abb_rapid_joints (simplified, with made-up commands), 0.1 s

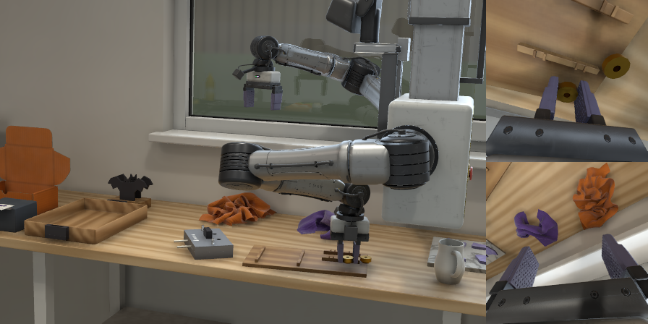R joints 124 52 -105 89 -70 102 -32, 528 -347 389, 1 0 -100, 93 -36 1, 94. L joints 84 -3 -114 134 -111 77 65, 187 -36 37, 0 0 -100, -97 -26 0, 27. Torso joints 425. Base. Camera -89 1671 577, 31 -93 -17, -95 -32 3
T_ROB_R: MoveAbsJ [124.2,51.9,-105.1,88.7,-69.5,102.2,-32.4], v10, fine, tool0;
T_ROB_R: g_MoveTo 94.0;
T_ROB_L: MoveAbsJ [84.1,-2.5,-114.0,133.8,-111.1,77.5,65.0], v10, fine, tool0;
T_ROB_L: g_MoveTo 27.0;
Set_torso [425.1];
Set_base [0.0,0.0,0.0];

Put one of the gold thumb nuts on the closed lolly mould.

T_ROB_L: MoveAbsJ [88.5,-1.4,-108.4,136.6,-105.8,78.2,67.0], v300, fine, tool0;
T_ROB_L: g_MoveTo 0.0;
Set_base [0.1,0.0,0.0];
